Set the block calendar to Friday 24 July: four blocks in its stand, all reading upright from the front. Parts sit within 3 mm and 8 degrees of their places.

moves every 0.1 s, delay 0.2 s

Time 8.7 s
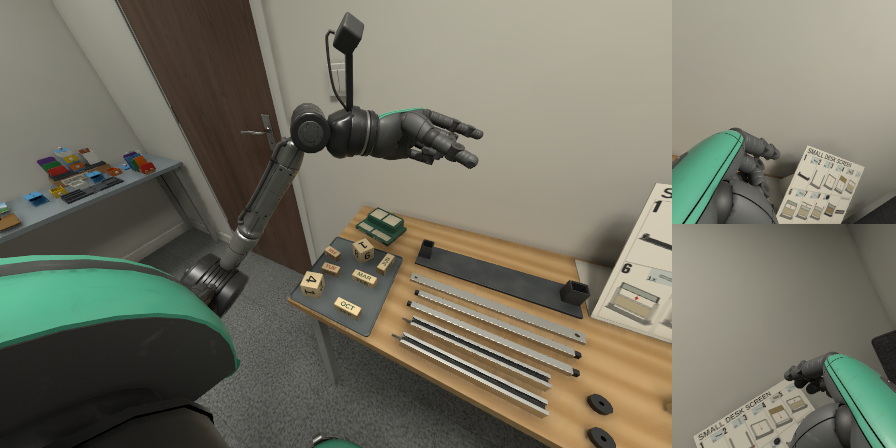C539 R622538203507524597592461503096t515488623i521606624m504606625r487607622l472604602e538598155 L544532326582527450450494414070t515511623i516396624m506457575r490460566l479461561e436581312 E536532

L482524515512517515500t500490501
L479529517515521517500t500489501i500511501m500500499r500500499l500500499
L478531517517522517500t500498500i500503500m500499500r500500501l501500500
L477532516519522516500t500497500i500505500r500500501l501500500
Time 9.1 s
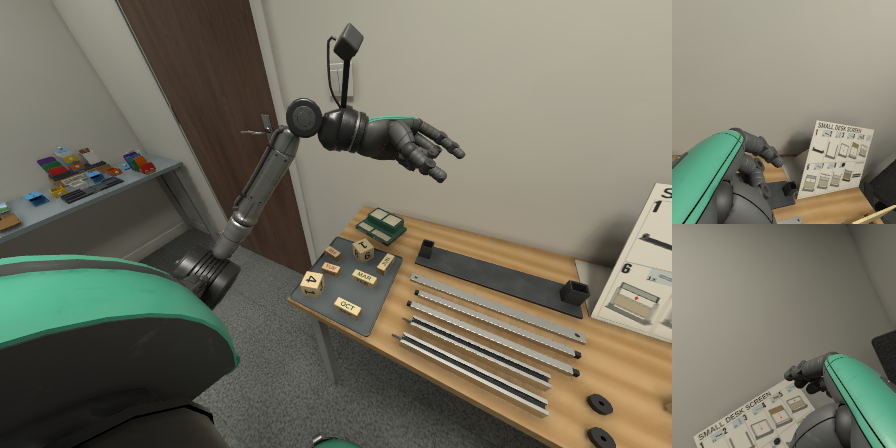C539 R622538203507524597592461503096t515488623i521606624m504606625r487607622l472604602e538598155 L535544332558553439430495429047t515496625i516411626m506457574r490460565l479461559e433575315 E536532

L477532516520522514500t501481499i501519499m500500498r500500499l500500499
L477533516521522513500t500501500i500501500m500501500r500499500l499500500
L478533515522522512500t499503500i499495500m500500501r500500501
L477533514523522510500r500500501l500500501
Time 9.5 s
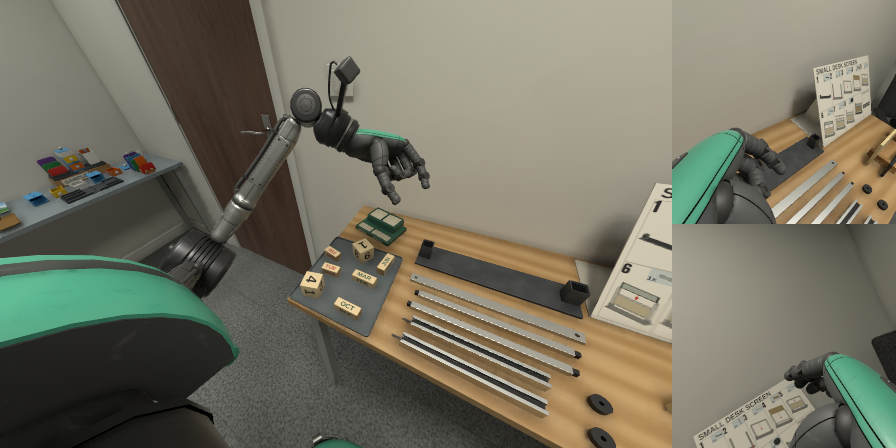C539 R622538203507524597592461503096t515488623i521606624m504606625r487607622l472604602e538598155 L525557338530576442414496450031t516486625i516423626m506456573r490460565l479461559e432570318 E536532

L477533513524522508500t500503499
L476534513525522506500l501500500
L475535513525522505500
L475535513525522503500
